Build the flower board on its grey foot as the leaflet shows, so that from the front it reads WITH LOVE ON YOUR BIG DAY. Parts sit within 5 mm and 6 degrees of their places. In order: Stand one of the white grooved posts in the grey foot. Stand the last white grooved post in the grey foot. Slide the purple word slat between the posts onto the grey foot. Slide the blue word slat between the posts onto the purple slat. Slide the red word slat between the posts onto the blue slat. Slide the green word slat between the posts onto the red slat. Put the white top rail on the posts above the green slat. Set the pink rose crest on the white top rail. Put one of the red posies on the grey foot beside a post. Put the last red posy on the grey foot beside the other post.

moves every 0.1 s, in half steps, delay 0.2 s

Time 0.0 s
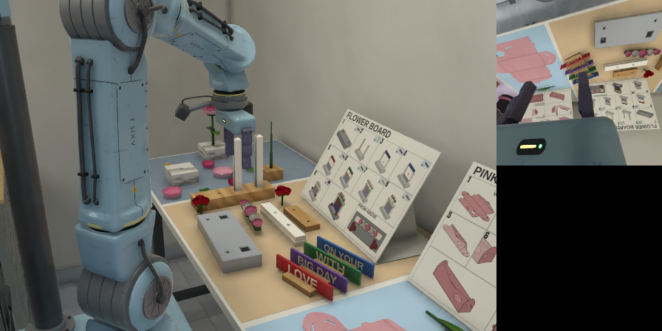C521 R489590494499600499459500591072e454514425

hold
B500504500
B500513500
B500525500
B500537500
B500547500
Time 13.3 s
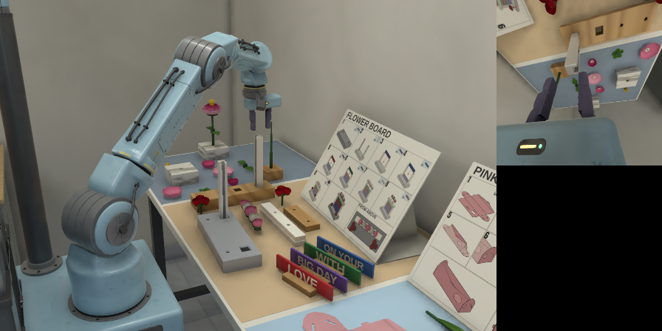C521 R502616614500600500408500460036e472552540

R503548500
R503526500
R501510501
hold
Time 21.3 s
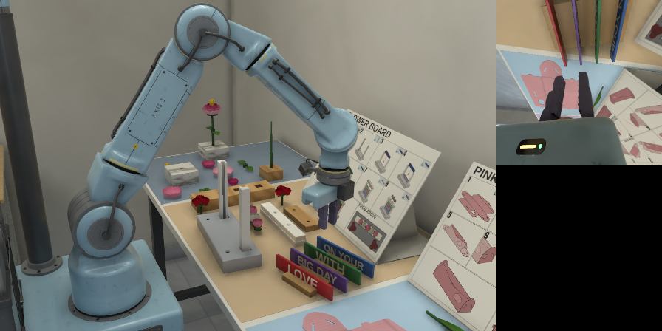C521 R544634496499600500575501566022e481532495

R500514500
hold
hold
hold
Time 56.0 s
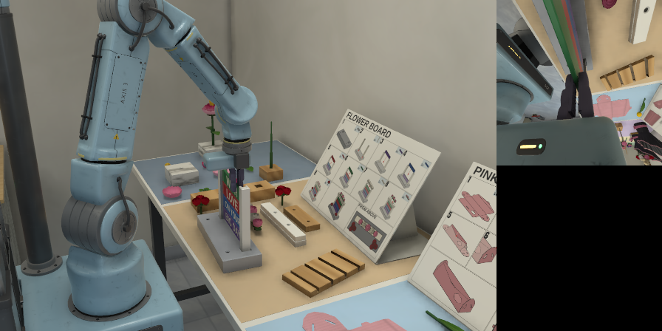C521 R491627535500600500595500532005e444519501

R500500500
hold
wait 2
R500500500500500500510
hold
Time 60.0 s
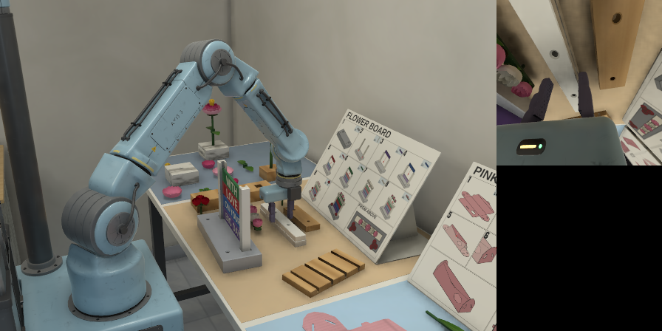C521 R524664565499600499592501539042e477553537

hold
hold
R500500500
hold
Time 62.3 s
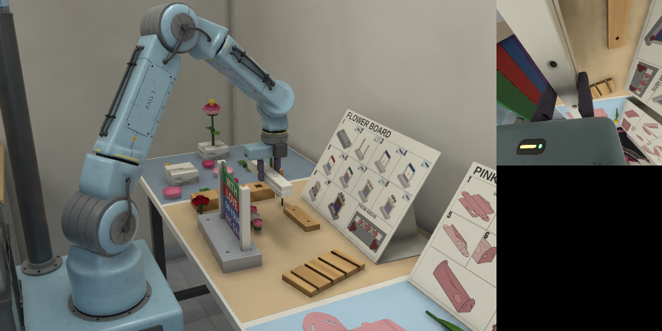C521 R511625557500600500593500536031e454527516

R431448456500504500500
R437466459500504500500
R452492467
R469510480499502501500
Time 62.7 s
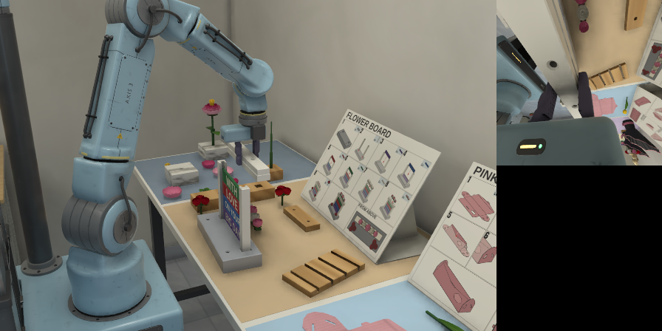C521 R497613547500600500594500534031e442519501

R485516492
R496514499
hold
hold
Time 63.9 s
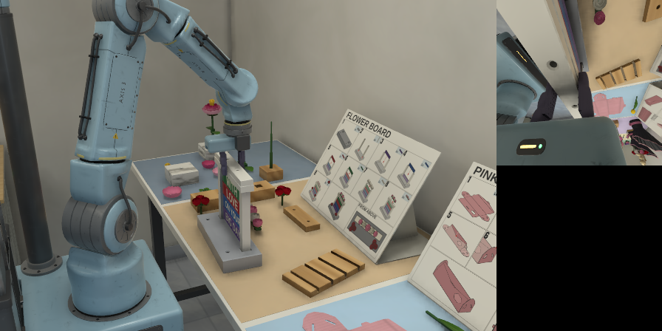C521 R492620543501600500595500533031e442519502

hold
hold
R500500500
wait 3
R500500500500500500512
hold
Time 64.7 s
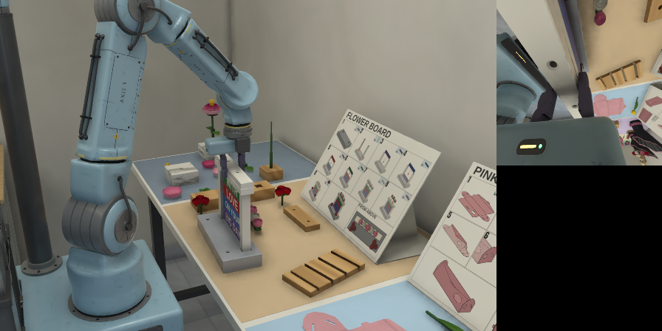C521 R492621543501600500595500533031e443519502

hold
hold
hold
R504498501
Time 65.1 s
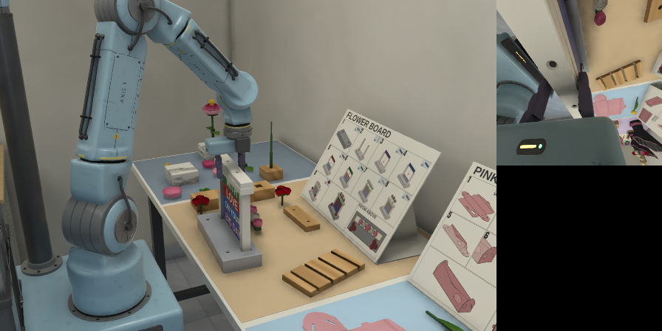C521 R492621543501600500595500533043e443519502

R506490503
R504474501
R503460500
R504450501500502500500
R512452508500508500511
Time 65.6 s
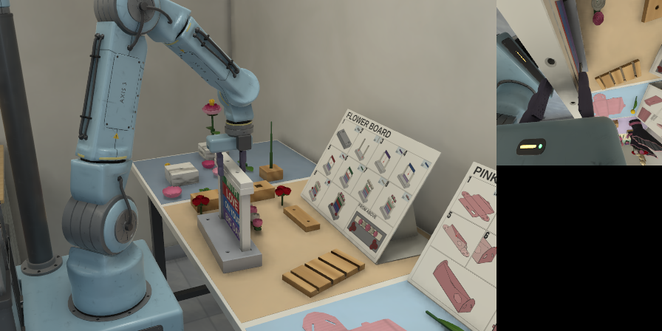C521 R493617544501600500595500533043e441518500

R528462520500518500500
R542476531500528500500
R546488539500532500500
R540498545500534500500
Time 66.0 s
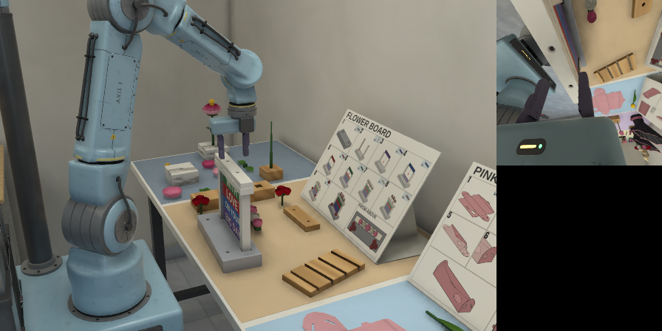C521 R496608546500600500597500526053e441518499

R532508551500536500500
R521518554500534500500
R511528559501534499500
R506544559501534499500
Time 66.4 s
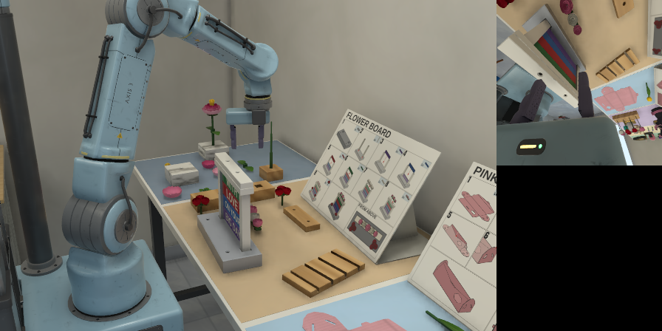C521 R505608557500600499600500497054e447524513

R497566557501530501500
R494584543501522501500
R494596524
R498594509500502500500
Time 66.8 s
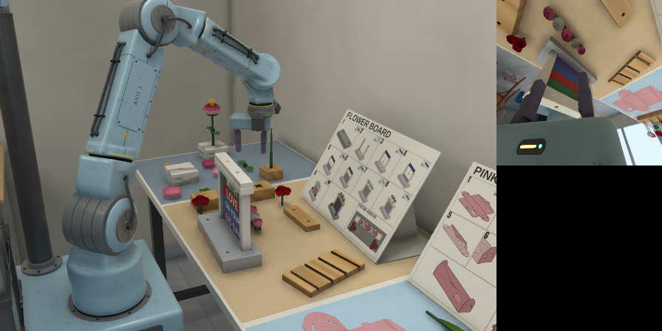C521 R506619569499600500596500473054e450531526

R500578500
R499558499
R499536499501500499500
R500518500
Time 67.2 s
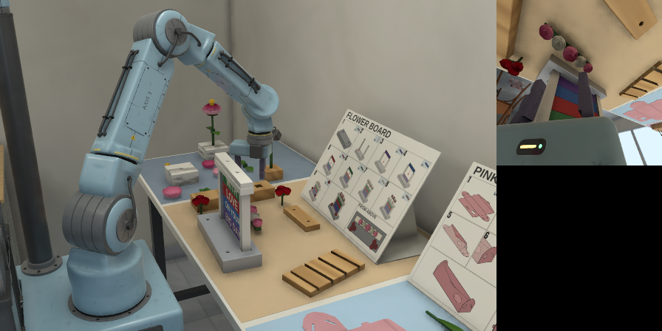C521 R505638571499600499596500470054e454537534

R500506500
hold
hold
R498518496
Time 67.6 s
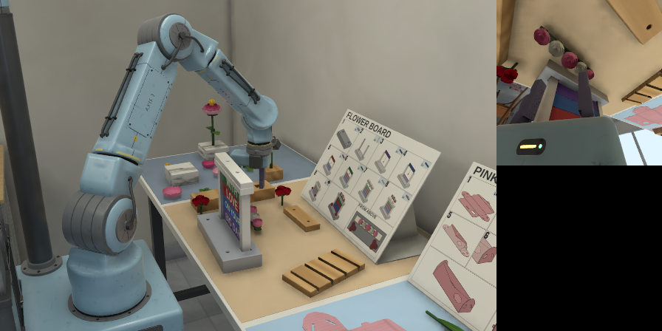C521 R505642571500600500595500470054e455538534

R498538493500500500490
R497558492
R494570492
R494570495500500503500
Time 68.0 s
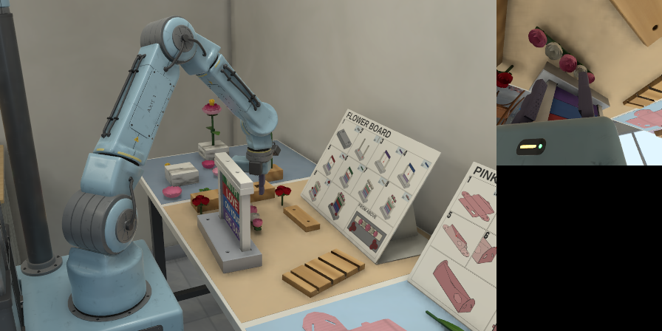C521 R505649570500600500595500470045e457541537

R494558497
R496540499
R496520502
R499508501
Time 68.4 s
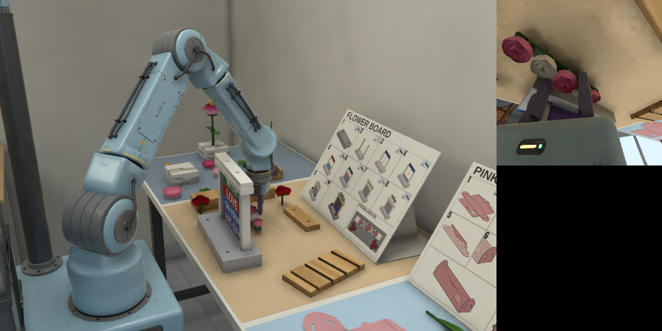C521 R503662569499600500595501470044e461547542

hold
hold
hold
R500500500500500500493
R500500500500500500484
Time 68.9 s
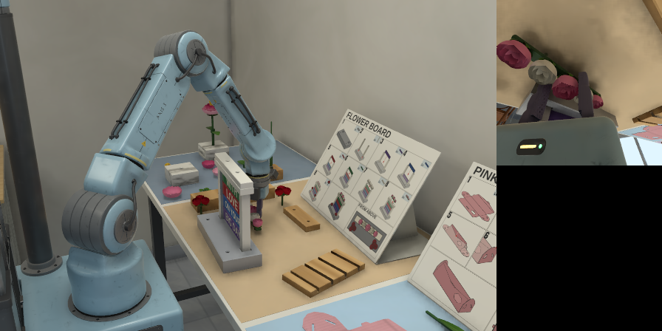C521 R503663569499600500595501470044e462548542

hold
hold
R500500500500500500494
hold
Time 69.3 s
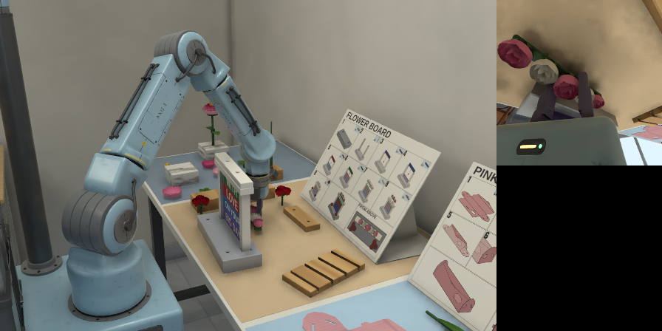C521 R503663569499600500595501470032e462548542

hold
R500498500
R500484500
R503464503
R510438507
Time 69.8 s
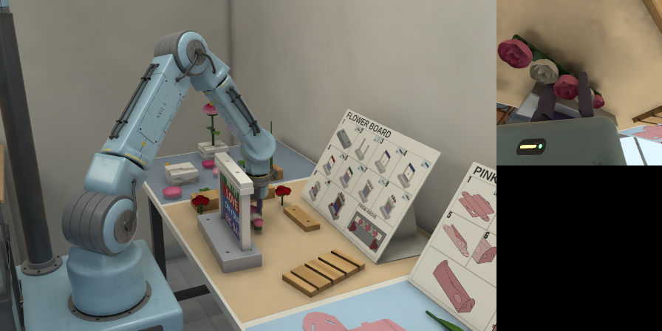C521 R503662570499600500595501470031e461547542

R515418511
R510406507
R503404503
R500406500
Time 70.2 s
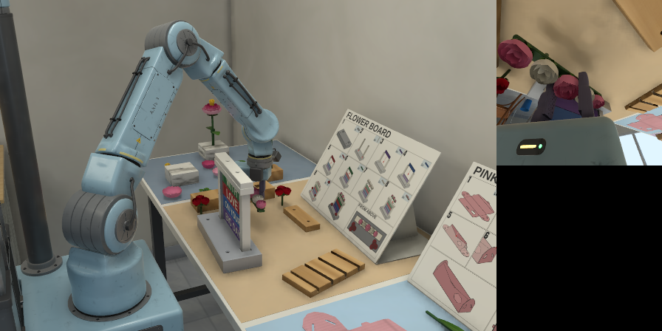C521 R505645571499600500595501470031e456540536

R500408497
R503414481
R504422463500498500500
R503428443
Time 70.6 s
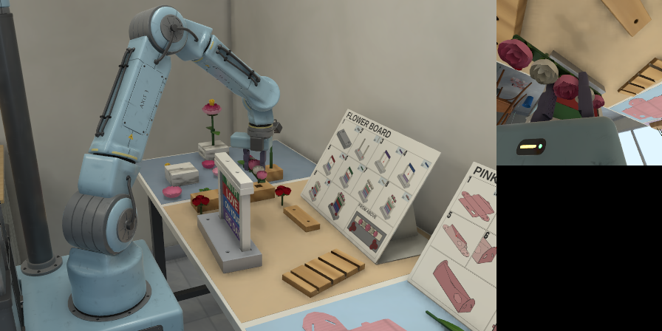C521 R505625570499600500596501470031e450532527

R498432431499498499500
R485436424499496499500
R470442426500496500500
R451454431500496500500
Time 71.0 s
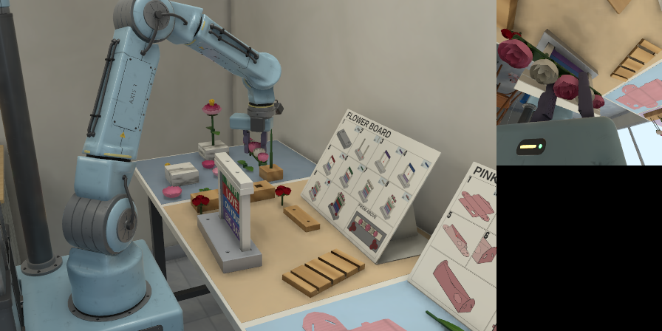C521 R505609555500600500596500473031e445523512

R443470440499496501500
R451496458
R466516475500498500500
R481522491
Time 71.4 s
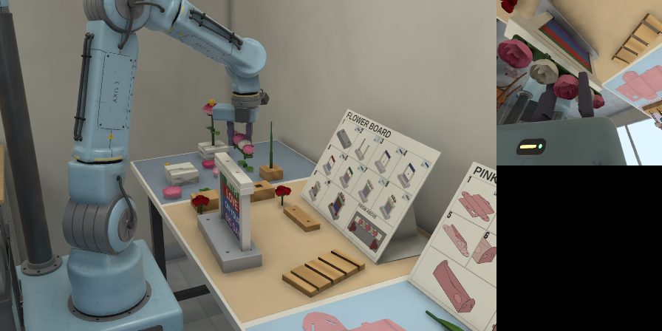C521 R494603543499600500597501475031e438517496

R494518497
R500510500
hold
hold
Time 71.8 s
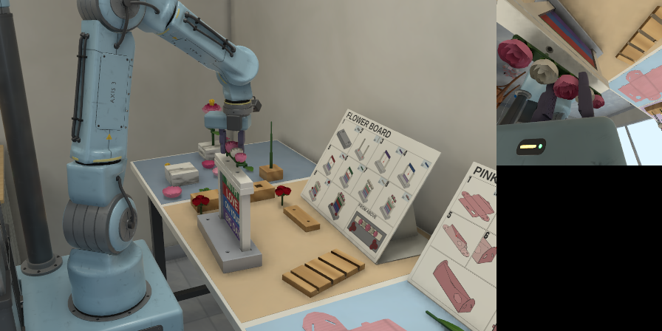C521 R492607541500600500597500476031e437517495

hold
R500510500
R500518500
R501522501
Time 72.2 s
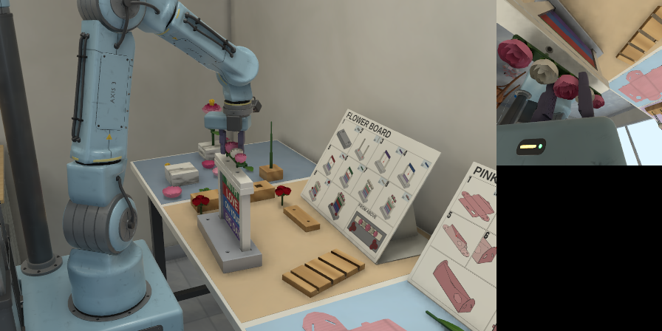C521 R492607541500600500597500476031e437517495

R500522500
R500520500
R500516500
hold
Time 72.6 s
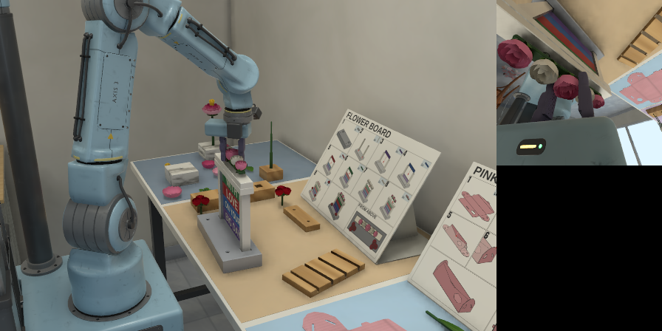C521 R492612541500600500597500476031e439517498

hold
hold
R500502500499500499512
hold
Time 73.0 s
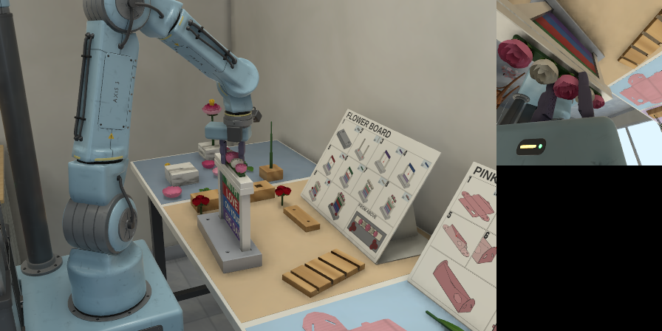C521 R492613541500600500597500476031e439517498

hold
hold
R501498499
R504496498
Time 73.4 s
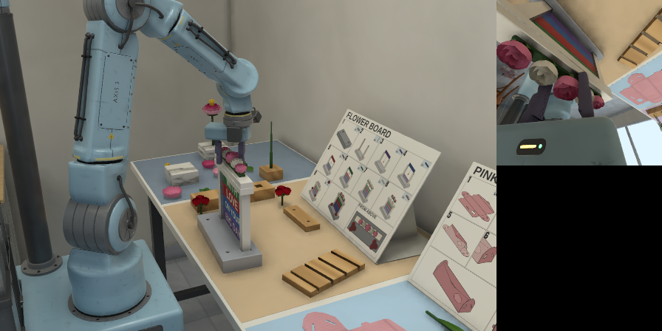C521 R492613541500600500597500476043e439518498

R506486500501500501500
R503470500
R500454500
R500442503
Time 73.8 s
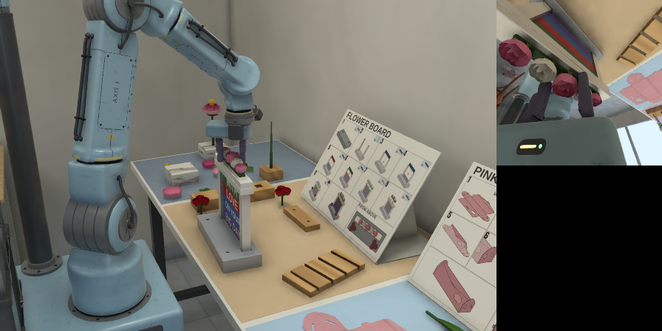C521 R493610541500600500597500476043e438517497

R511450515497496500494
R528470534494492500500
R544496556492488500500
R553516570490484502500
